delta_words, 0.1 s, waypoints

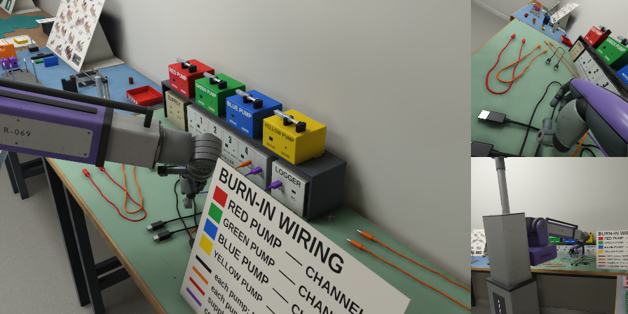R -130 686 947, -12 99 -1, -22 -2 98, 9, tips 17 28 104, 18 68 105, 6 36 87, -8 31 78, -18 32 70. Base. Camera 1530, 0 51 86, 100 1 0

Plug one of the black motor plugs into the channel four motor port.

R left 15 up 5 near 15 tipnear 2 ccw 10 tipleft 3 close 1t500501500i500499500m500500500r500500499l500500499 B500500500
